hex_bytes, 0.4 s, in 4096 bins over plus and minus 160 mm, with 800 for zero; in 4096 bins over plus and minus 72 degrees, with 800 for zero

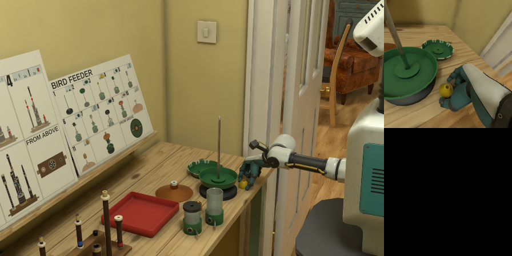R 189 848 1628, -38 92 -13, -33 0 94, 30, tips 15 16 124, 15 78 125, 6 44 74, -10 40 67, -21 39 60. Base. Camera 1623, 0 36 93, 100 0 0

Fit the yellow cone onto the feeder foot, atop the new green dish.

7FF8077FF7F880E80ABC38018448018017BD800800800800800800800800800800800800800
